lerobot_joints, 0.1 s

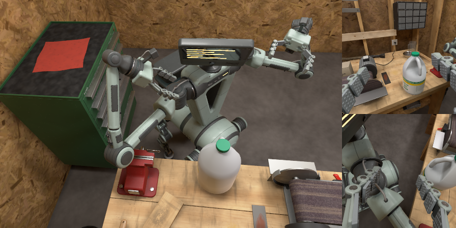R joints 88 74 17 120 -20 115 41, 136 -271 1179, 35 64 -68, 83 -55 -9, 74. L joints 62 44 4 137 -77 72 33, 355 83 1221, 39 -92 -7, -90 -39 19, 116. Torso joints 277. Camera 605 -613 1780, -50 34 -80, 62 78 -6
{"right_j1.pos": 88.2, "right_j2.pos": 74.3, "right_j3.pos": 17.0, "right_j4.pos": 120.5, "right_j5.pos": -20.5, "right_j6.pos": 115.1, "right_j7.pos": 41.2, "right_grip.pos": 64, "left_j1.pos": 62.2, "left_j2.pos": 44.2, "left_j3.pos": 4.4, "left_j4.pos": 137.4, "left_j5.pos": -76.9, "left_j6.pos": 72.1, "left_j7.pos": 32.6, "left_grip.pos": 100, "t1.pos": 277.4}

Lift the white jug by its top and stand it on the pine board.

{"right_j1.pos": 84.6, "right_j2.pos": 84.3, "right_j3.pos": 12.9, "right_j4.pos": 123.1, "right_j5.pos": -26.1, "right_j6.pos": 113.0, "right_j7.pos": 33.5, "right_grip.pos": 61, "left_j1.pos": 62.0, "left_j2.pos": 44.2, "left_j3.pos": 4.5, "left_j4.pos": 137.6, "left_j5.pos": -77.0, "left_j6.pos": 72.1, "left_j7.pos": 32.6, "left_grip.pos": 100, "t1.pos": 278.3}
